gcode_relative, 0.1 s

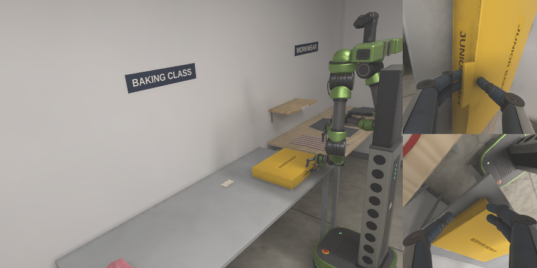R 363 -272 169, 10 25 -96, -82 56 6, 59, tips 0 -39 146, 12 38 147, -12 38 147. L 333 60 75, 68 1 -73, 73 1 68, 22, tips 0 20 146, 12 -19 146, -12 -19 146. Base. Camera -526 1801 1040, 72 -61 -32, -67 -73 -10

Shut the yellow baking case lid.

T1 G91 G1 X0.0 Y0.0 Z0.0 A0.0 B0.0 C0.0 S59.7
T2 G91 G1 X0.1 Y0.0 Z2.5 A0.0 B0.0 C0.0 S6.7
